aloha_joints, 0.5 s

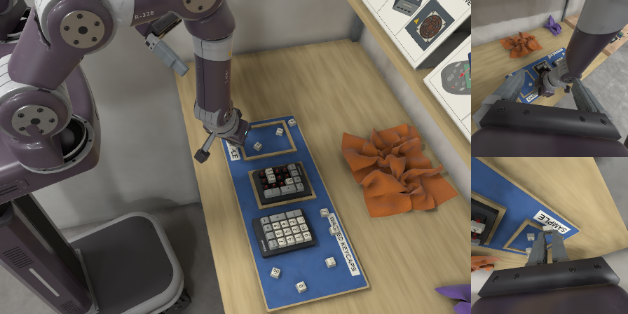R joints 4 41 35 106 -37 -28 -3, 434 -153 904, 36 26 -90, -59 81 0, 15. L joints -32 5 28 127 141 41 15, 369 -110 1161, 41 -74 -53, -87 -49 1, 94. Torso joints 828. Base. Camera 126 -725 1678, 29 54 -79, 88 -47 0
[-0.552, 0.082, 0.492, 2.220, 2.462, 0.719, 0.264, 1.00, 0.070, 0.715, 0.603, 1.855, -0.650, -0.481, -0.056, 0.16, 0.828, 0.000, 0.000, 0.000]

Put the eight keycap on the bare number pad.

[-0.551, 0.083, 0.492, 2.219, 2.461, 0.719, 0.265, 1.00, 0.012, 0.598, 0.642, 1.868, 0.002, -0.422, 0.009, 0.12, 0.828, 0.000, 0.000, 0.000]
